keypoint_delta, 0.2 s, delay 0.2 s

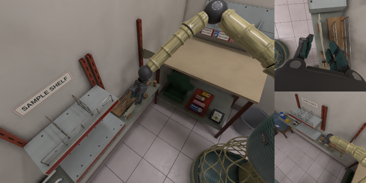R -59 817 575, -30 94 -16, -49 0 87, 52. Base. Camera 951, -5 79 62, 100 6 0

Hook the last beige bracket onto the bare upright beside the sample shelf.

R480526510516499504507499459 B500500500
